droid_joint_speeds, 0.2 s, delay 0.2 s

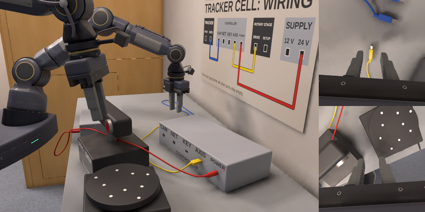R joints -23 36 -10 71 -15 69 4, 575 -118 221, 17 4 -98, 24 -97 1, 27. L joints 21 46 2 60 -22 68 47, 574 428 64, 0 0 -100, 86 -51 0, 33. Torso joints 524. Base. Camera 900 -596 415, -35 89 -30, 93 36 0

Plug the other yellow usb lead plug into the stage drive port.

[0.00, 0.00, 0.00, 0.00, 0.00, 0.00, 0.00, 0.76, 0.01, -0.01, -0.01, 0.09, 0.00, -0.12, 0.05, 0.70, 0.000, 0.000, 0.000, 0.00]
